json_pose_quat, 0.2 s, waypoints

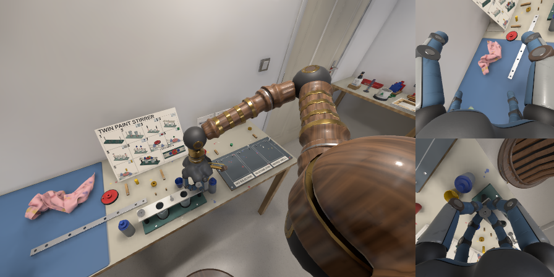R 473 -192 115, -3 1 -100, -8 100 1, 22, tips 0 -21 178, 21 -2 179, 1 21 179, -20 1 178. L 556 537 310, 66 -53 -54, -56 -82 12, 195, tips 0 110 179, 110 0 179, 0 -110 179, -110 0 179. Base. Camera 108 -38 772, 64 -35 -68, -48 -88 0
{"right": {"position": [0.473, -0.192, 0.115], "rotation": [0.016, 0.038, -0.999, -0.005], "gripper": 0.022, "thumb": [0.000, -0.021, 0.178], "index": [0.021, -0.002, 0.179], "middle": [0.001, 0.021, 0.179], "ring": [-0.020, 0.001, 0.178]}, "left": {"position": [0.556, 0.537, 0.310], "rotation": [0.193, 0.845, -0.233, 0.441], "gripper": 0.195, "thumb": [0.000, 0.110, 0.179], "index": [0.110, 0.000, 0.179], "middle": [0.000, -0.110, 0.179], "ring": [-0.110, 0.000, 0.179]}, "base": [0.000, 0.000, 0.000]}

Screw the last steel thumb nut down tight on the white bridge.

{"right": {"position": [0.473, -0.192, 0.116], "rotation": [0.016, -0.347, -0.938, 0.002], "gripper": 0.008, "thumb": [0.000, -0.010, 0.172], "index": [0.004, 0.000, 0.169], "middle": [0.000, 0.003, 0.169], "ring": [-0.004, 0.000, 0.169]}, "left": {"position": [0.556, 0.536, 0.310], "rotation": [0.195, 0.845, -0.235, 0.440]}, "base": [0.000, 0.000, -0.001]}
